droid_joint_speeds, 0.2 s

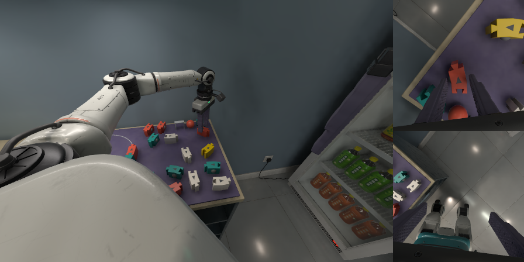R joints 135 18 -98 90 -47 97 -108, 371 -42 336, 0 0 -100, 0 -100 0, 128. L joints 89 57 -92 73 -90 88 -60, 531 425 58, 0 0 -100, -97 -24 0, 44. Torso joints 388. Base. Head 46 40. Camera 129 61 486, 53 55 -64, 72 -70 0

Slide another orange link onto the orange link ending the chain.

[0.00, 0.00, 0.00, 0.00, 0.00, 0.00, 0.00, 0.00, -0.05, 0.01, -0.01, 0.02, -0.01, -0.06, 0.01, 0.66, 0.000, 0.000, 0.000, 0.00, 0.00, 0.00]
